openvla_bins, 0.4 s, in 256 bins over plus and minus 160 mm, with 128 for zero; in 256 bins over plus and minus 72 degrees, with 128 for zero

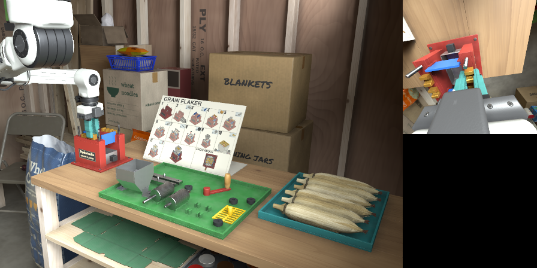R -442 -1 1456, -1 95 31, -53 26 -81, 20. Base. Camera 544, 2 -96 -27

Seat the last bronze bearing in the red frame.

127 131 130 124 128 128 0 128 128 128
